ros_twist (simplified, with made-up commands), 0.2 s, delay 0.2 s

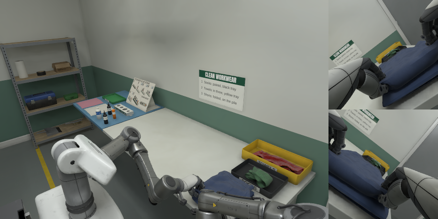R 587 -97 58, 41 0 -91, 91 1 41, 5, tips 18 44 133, 24 64 135, 6 65 135, -11 61 132. L 586 100 59, 41 0 -91, -91 0 -41, 4, tips 18 -44 133, 25 -64 136, 6 -64 135, -12 -61 132. Base. Camera -9 -475 851, 54 75 -38, 79 -61 -6

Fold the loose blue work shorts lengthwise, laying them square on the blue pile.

right_twist: {linear: {x: 0.000, y: 0.000, z: -0.002}, angular: {x: 0.00, y: 0.00, z: 0.00}}
right_gripper: {position: 0.000}
right_thumb: {thumb_x: 0.000, thumb_y: 0.000, thumb_z: 0.000}
right_index: {index_x: 0.000, index_y: 0.000, index_z: 0.000}
right_middle: {middle_x: 0.000, middle_y: 0.000, middle_z: 0.000}
right_ring: {ring_x: 0.000, ring_y: 0.000, ring_z: 0.000}
left_twist: {linear: {x: 0.000, y: 0.000, z: 0.000}, angular: {x: 0.00, y: 0.00, z: 0.00}}
left_gripper: {position: 0.000}
left_thumb: {thumb_x: 0.000, thumb_y: 0.000, thumb_z: 0.000}
left_index: {index_x: 0.000, index_y: 0.000, index_z: 0.000}
left_middle: {middle_x: 0.000, middle_y: 0.000, middle_z: 0.000}
left_ring: {ring_x: 0.000, ring_y: 0.000, ring_z: 0.000}
cmd_vel: {linear: {x: 0.000, y: 0.000}, angular: {z: 0.00}}
